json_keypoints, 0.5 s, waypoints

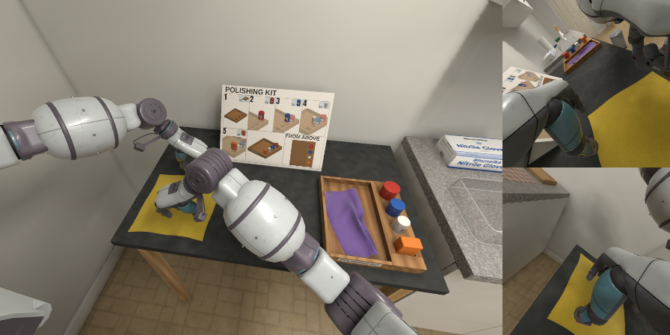R 442 311 79, 9 1 -100, -10 100 0, 44, tips 21 14 153, 21 102 155, 9 54 93. L 632 336 79, 9 0 -100, -10 100 -1, 43, tips 21 -14 153, 21 -102 155, 9 -54 93. Base. Head 14 47. Camera 135 19 685, 66 16 -73, 24 -97 0
{"right": {"points": [430.8, 309.7, 198.9, 445.4, 279.3, 79.4, 439.1, 343.0, 79.6], "thumb": [21.2, 13.9, 152.9], "index": [21.4, 102.4, 154.7], "middle": [8.9, 54.1, 92.6]}, "left": {"points": [621.5, 335.5, 198.4, 629.3, 367.4, 78.7, 635.5, 304.3, 79.1], "thumb": [21.1, -14.3, 153.5], "index": [20.9, -102.1, 155.1], "middle": [8.6, -54.2, 92.5]}, "base": [0.0, 0.0, 0.000], "head": [0.242, 0.817]}

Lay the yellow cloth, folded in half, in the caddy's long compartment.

{"right": {"points": [421.8, 365.9, 173.3, 438.0, 335.9, 53.8, 431.8, 399.7, 54.2], "thumb": [21.1, 13.6, 152.9], "index": [21.4, 102.5, 154.6], "middle": [8.9, 54.0, 91.9]}, "left": {"points": [613.7, 391.5, 173.3, 622.2, 424.8, 54.0, 628.5, 361.4, 53.7], "thumb": [21.3, -14.0, 153.5], "index": [20.8, -102.3, 155.1], "middle": [8.6, -54.1, 92.6]}, "base": [0.0, -0.1, 0.000]}
